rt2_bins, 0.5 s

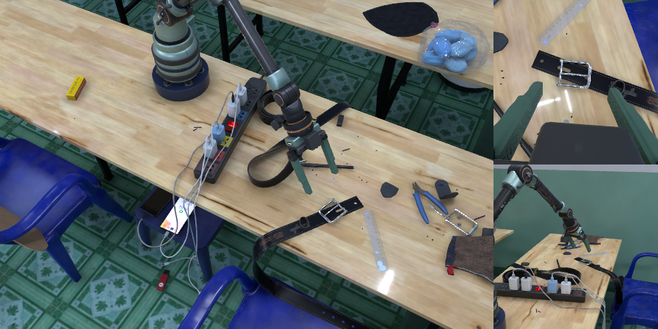R 569 -199 580, 51 -18 -84, -33 -94 0, 78. Camera 818 -879 1596, -34 50 -80, 86 51 -5

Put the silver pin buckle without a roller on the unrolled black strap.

0 119 131 140 132 138 128 7
